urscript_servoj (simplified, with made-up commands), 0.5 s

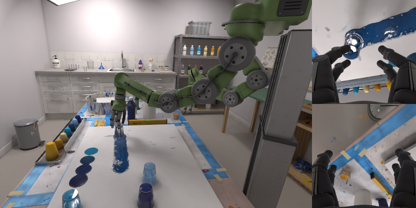R joints 18 -42 71 87 110 159 3, 359 -287 151, 0 0 -100, 0 100 0, 126, tips 18 -74 147, 18 74 147, -18 74 147, -18 -74 147. L joints -3 32 19 56 131 128 68, 651 181 140, 9 6 -99, -36 93 2, 57, tips 19 37 147, 18 -36 146, -18 -39 147, -18 39 147. Torso joints 729. Base. Camera 46 882 559, 44 -85 -31, -88 -47 3
right: servoj([0.3092, -0.7279, 1.2400, 1.5252, 1.9276, 2.7744, 0.0467])
right: rq_move(0)
right: set_thumb([0.018, -0.074, 0.147])
right: set_index([0.018, 0.074, 0.147])
right: set_middle([-0.018, 0.074, 0.147])
right: set_ring([-0.018, -0.074, 0.147])
left: servoj([-0.0550, 0.5659, 0.3373, 0.9698, 2.2819, 2.2340, 1.1835])
left: rq_move(140)
left: set_thumb([0.019, 0.037, 0.147])
left: set_index([0.018, -0.036, 0.146])
left: set_middle([-0.018, -0.039, 0.147])
left: set_ring([-0.018, 0.039, 0.147])
set_torso([0.729])
set_base([0.000, 0.000, 0.0000])

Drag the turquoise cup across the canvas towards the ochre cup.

right: servoj([0.3084, -0.7264, 1.2394, 1.5243, 1.9273, 2.7741, 0.0475])
left: servoj([0.1482, 0.3204, 0.4877, 1.1796, 2.1462, 2.3625, 1.1095])
left: rq_move(131)
left: set_thumb([0.019, 0.039, 0.147])
left: set_index([0.018, -0.038, 0.146])
set_base([0.000, 0.000, -0.0001])
